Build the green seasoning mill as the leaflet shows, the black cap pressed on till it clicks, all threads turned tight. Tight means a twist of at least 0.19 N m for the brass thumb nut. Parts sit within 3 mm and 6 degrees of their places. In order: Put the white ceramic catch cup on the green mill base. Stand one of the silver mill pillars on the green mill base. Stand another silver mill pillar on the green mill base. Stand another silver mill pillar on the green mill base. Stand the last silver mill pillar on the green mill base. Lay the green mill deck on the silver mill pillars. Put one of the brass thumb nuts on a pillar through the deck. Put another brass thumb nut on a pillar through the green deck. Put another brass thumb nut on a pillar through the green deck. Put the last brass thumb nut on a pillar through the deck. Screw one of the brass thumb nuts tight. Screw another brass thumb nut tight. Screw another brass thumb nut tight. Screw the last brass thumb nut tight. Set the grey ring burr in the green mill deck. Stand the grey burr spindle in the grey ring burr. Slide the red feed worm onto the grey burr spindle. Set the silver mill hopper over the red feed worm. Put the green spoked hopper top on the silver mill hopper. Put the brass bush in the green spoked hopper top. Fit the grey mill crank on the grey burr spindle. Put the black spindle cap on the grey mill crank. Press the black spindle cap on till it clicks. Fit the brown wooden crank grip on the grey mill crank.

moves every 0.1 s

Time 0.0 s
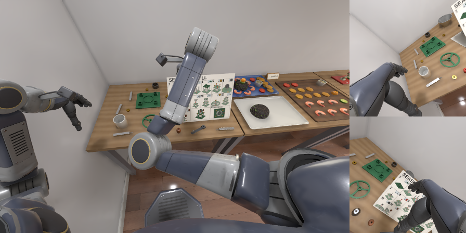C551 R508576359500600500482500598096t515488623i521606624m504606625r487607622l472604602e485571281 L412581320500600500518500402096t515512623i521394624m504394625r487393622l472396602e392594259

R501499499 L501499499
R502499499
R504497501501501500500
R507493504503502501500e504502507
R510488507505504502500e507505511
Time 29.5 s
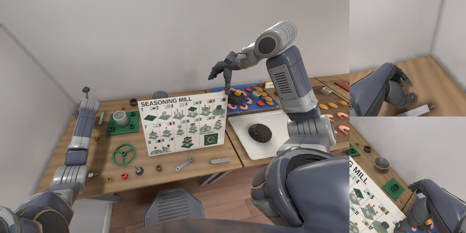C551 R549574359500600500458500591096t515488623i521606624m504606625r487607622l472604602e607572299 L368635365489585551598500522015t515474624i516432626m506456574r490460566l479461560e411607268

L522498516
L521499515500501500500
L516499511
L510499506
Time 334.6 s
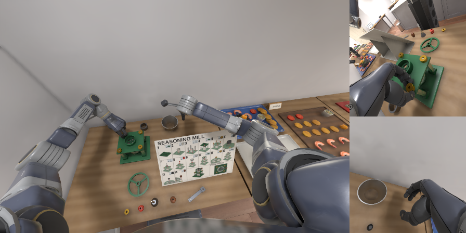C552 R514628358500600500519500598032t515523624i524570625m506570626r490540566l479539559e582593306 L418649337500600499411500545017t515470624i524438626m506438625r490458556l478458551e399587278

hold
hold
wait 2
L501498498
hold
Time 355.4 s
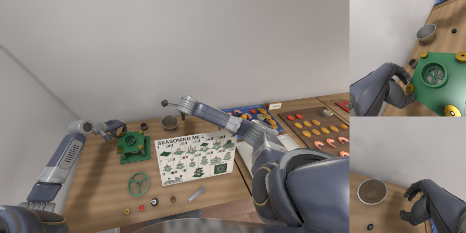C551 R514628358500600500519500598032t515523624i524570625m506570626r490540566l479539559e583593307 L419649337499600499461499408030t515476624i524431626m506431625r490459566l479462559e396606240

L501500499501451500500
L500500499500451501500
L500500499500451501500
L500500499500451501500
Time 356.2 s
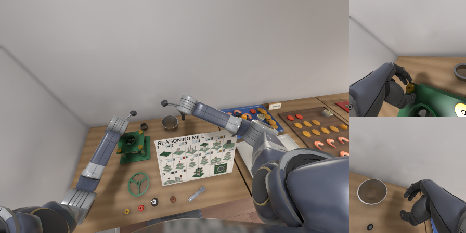C551 R514628358500600500519500598032t515523624i524570625m506570626r490540566l479539559e582593307 L419649337500600500588500453030t515476624i524431626m506431625r490459566l479461560e418619250

L500500499500454501500
L501499499500471501500
hold
hold
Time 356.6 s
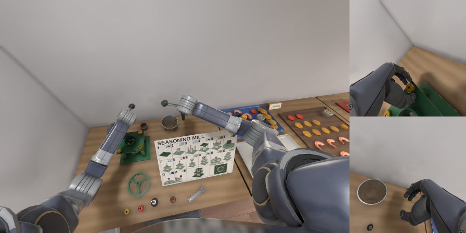C552 R514628358500600500519500598032t515523624i524570625m506570626r490540566l479539559e582593306 L419649337499600500599501486030t515476624i524431626m506431625r490459566l479461560e420616261

L500499498499500500500
hold
hold
L499501499t500495500i500505500m500504500
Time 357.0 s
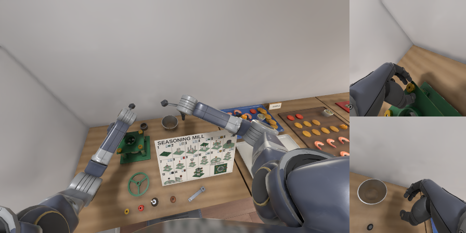C551 R514628358500600500519500598032t515523624i524570625m506570626r490540566l479539559e582593307 L419649337499600499599501486030t515476624i524431626m506431625r490459566l479461560e420615262

L499502499m500505500
L499502498501500499500t500495500i500506500
L499501498t500495500i500506500m500505500
Lt500501500i500506500m500505500
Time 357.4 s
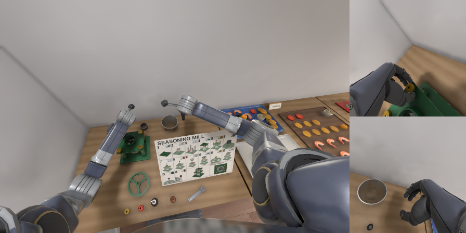C551 R514628358500600500519500598032t515523624i524570625m506570626r490540566l479539559e582593307 L418650337500600500599500486020t515472625i524437626m506436625r490459566l479461560e420616261

L499500499500502500500i500501500m500505500
L500500499500509500500t500494499i500503499m500501499
L501500499500518500500t500486496i499504498m500502498r500500498l500500498
L500500499500531500500t501482495i499507497m500504497r500500497e492506473
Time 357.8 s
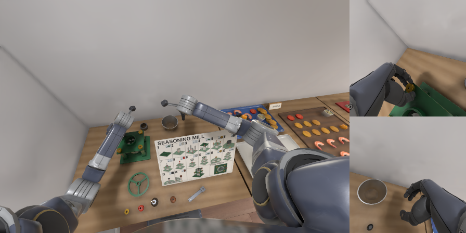C552 R514628358500600500519500598032t515523624i524570625m506570626r490540566l479539559e582593307 L418650337500600500594500467018t516471624i524438625m506438625r490459565l479461559e419617257

L499500499500542500500t500486496i499506498l501500497
L499500499501548500500t500486496r500500497e493506460
L499499499501549500500t500485496i499507498m500506498r500500497l501499498
L500499499501549500500t500483495i498508498l500500498e484496472
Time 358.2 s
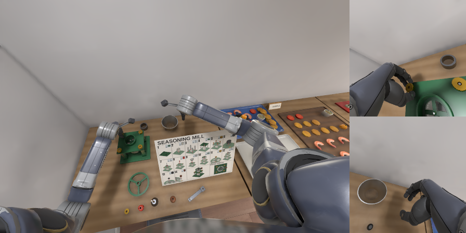C551 R514628358500600500519500598032t515523624i524570625m506570626r490540566l479539559e582593307 L418650337500600500550500413017t516470624i524438625m506438625r490459562l479460556e416619241

L500499500500549500500r500500497l500500498
L499499499500550499500l500500498
L499500499501550499500r500499497l500499498
L500500499501549499500
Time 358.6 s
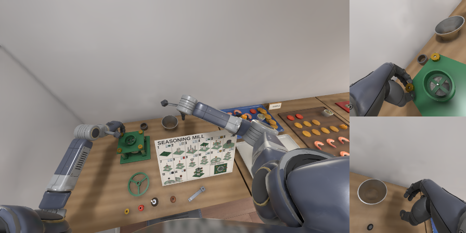C551 R514628358500600500519500598032t515523624i524570625m506570626r490540566l479539559e582593307 L419650337500600500478500403017t516470624i523438626m506438625r490459559l479460553e403612236

L499500499500549500500r500499497l500499498
L499500500500549500500
L500500500500549499500
L500500499500550499500t499484495r500499499l500499499
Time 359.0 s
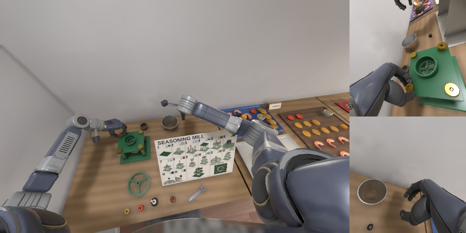C551 R514628358500600500519500598032t515523624i524570625m506570626r490540566l479539559e582593307 L418650337500600500424500435017t516470624i523438626m506438625r490458557l478459552e393601246

L500500499500550500500
L500500500500550500500e502473553
L500499500499550500500
L501499499500550501500
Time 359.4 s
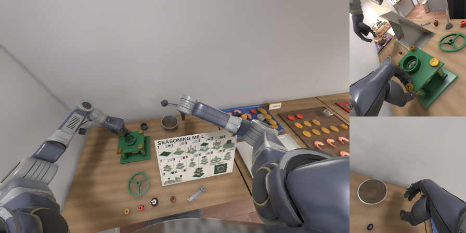C551 R514628358500600500519500598032t515523624i524570625m506570626r490540566l479539559e582593307 L418650337500600500401500514017t516470624i523438626m506438625r490458556l478458551e393590267

L501499499500546500500
L501499499499529500500
hold
hold
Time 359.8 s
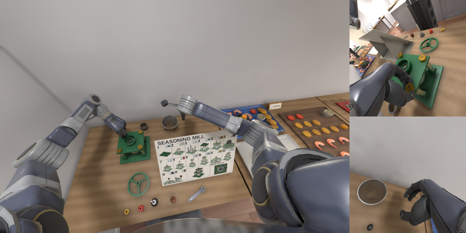C552 R514628358500600500519500598032t515523624i524570625m506570626r490540566l479539559e582593307 L418650337501600500412501547017t516470624i523438626m506438625r490458556l478458551e399585279

hold
hold
hold
L502498499
hold
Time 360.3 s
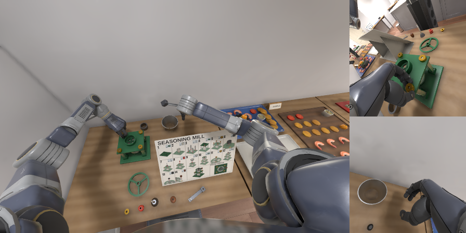C552 R514628358500600500519500598032t515523624i524570625m506570626r490540566l479539559e583593307 L419650337500600499412501547017t516470624i524438626m506438625r490458556l478458551e399585279

hold
L502498499501500500500t499492498i500504499m500504499
L502497499t500501500i500501500m500501500
Lt500502500i500498500m500498500
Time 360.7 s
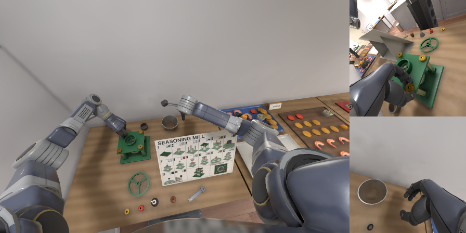C552 R514628358500600500519500598032t515523624i524570625m506570626r490540566l479539559e583593307 L419650337500600500411500546019t516471625i524438626m506437626r490458556l478458551e399585278

L502497499501499501500t500502500i499497500m500497500
L502497499501492501500t500503500i499496500m500496500e495499495
L501499498500482500500t500504500i500493500m500495500r500501502l500501501
L500500498500469500500t499504500i500495500r500503503l501503503
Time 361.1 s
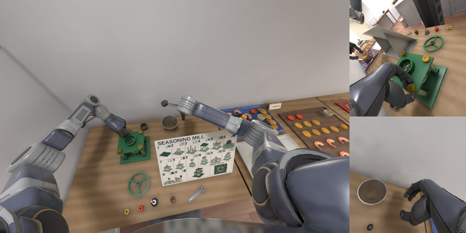C552 R514628358500600500519500598032t515523624i524570625m506570626r490540566l479539559e582593306 L419649337500600501408499539025t516475625i523434626m506434626r490458556l478458551e396586275

L500500498500458500500t499502500r500502506l500501504e485520460
L500499499500452499500t499500500r500501504l500501503
L500499499500451499500r500500503l500499504
L500499499500451500500t500499500r500500502l501501504e499522454
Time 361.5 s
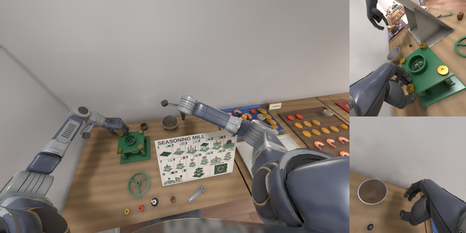C551 R514628358500600500519500598032t515523624i524570625m506570626r490540566l479539559e583593307 L419649337500600500406500467031t515477625i523430626m506431625r490460562l478460555e392596255

L501499499500451500500r500500502l501501504
L502499499500451500500r500500502
L502500499500451500500r500500502
L501499499501451500500r500500502
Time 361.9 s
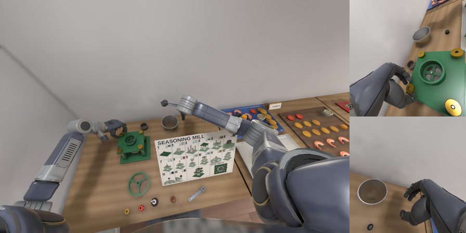C551 R514628358500600500519500598032t515523624i524570625m506570626r490540566l479539560e583593307 L419649337500600500453500412031t515476625i523430626m506431625r490460564l479461559e396605239

L501499500501451500500
L501499500500451500500
L500500499499451500500e533522507
L500501499499451500500
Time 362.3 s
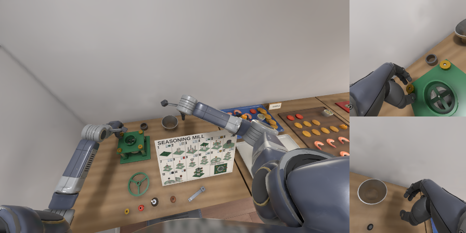C551 R514628358500600500519500598032t515523624i524570625m506570626r490540566l479539559e582593307 L419649338501600501524501403031t515476625i523430626m506431625r490460566l479461559e410616237

L499501499499450500500e522509525
L500501498499450501500
L500501498499451501500e508496540
L500501498499451500500
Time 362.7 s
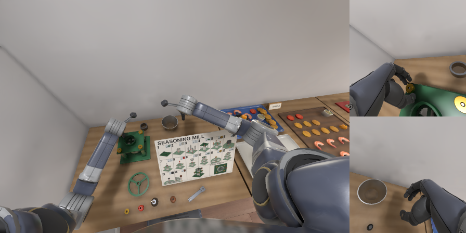C551 R514628358500600500519500598032t515523624i524570625m506570626r490540566l479539559e582593307 L419649338501600501578500437031t515476625i523430626m506431625r490460566l479461559e417618249

L500499498499454500500
L501499498499471501500
hold
hold
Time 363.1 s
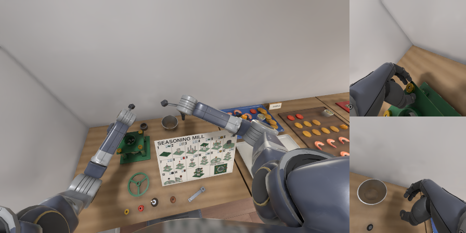C552 R514628358500600500519500598032t515523624i524570625m506570626r490540566l479539559e582593306 L419649337500600501599500486031t515476625i523430626m506431625r490460566l479461559e420616260

L500499498500500500500
hold
Lt500495500i500506500m500505500
L500500500t500494500i500507500
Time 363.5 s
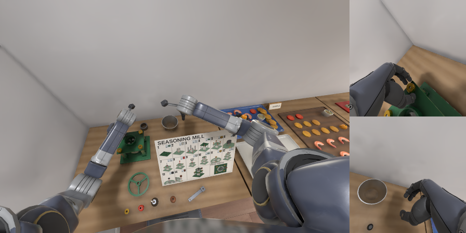C551 R514628358500600500519500598032t515523624i524570625m506570626r490540566l479539560e582593307 L419649337500600501599500486029t515475625i523431626m506432626r490460566l479461559e420616261

L499501500t500494500i500507500m500505500
L499501499t500495500i500507500m500505500
L499501498500501500500t500500499i500507500m500501500
Lt500496499i500503499m500501499
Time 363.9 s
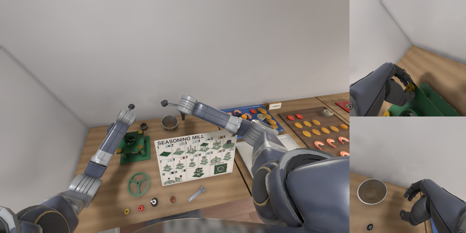C551 R514628358500600500519500598032t515523624i524570625m506570626r490540566l479539559e582593307 L418649337500600501599500485020t515472625i524438627m506437626r490460566l479461559e420616260

L500501499499502499500t501489497i499505498m500504498r500499499l500500499
L500501499499508499500t501482495i499507496m500507497r500500497l500500497
L500500499500517500500t501482495i499509497l501500497e493502486
L500500498501531500500r500500497
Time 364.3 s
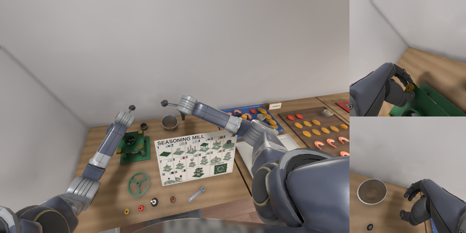C552 R514628358500600500519500598032t515523624i524570625m506570626r490540566l479539559e582593307 L418650337500600500596500472017t515471624i524439625m506438625r490460563l479461557e418616257

L500500498501543500500r500500497l501499498e491508462
L500500499500548500500l500500498
L499500499500549500500r500500497l500500498
L500500499500549500500r500500497l500500498e484495472
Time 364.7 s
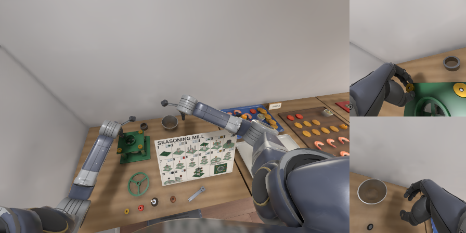C551 R514628358500600500519500598032t515523624i524570625m506570626r490540566l479539559e582593307 L418649337500600499557499418017t516471624i525439626m506438625r491460560l479461555e415619242

L500500499501549500500
L500500499501549499500r499499498l500499498
L499500499500549499500
L499500499500549500500
